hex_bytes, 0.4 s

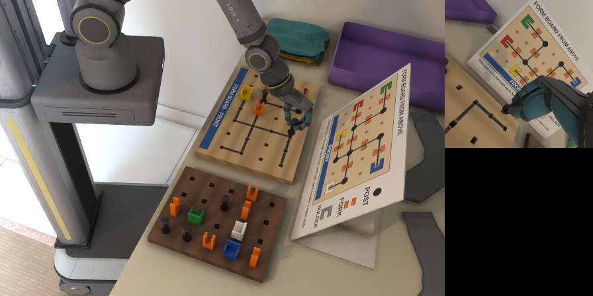R 221 686 684, 0 100 0, 94 0 -34, 7, tips 13 29 104, 17 50 105, 3 47 105. Base. Camera 1573, 4 76 65, 100 -6 0

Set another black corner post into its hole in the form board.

97D7F39DC7FE8007F4FFF800800800800800800800800800800800800
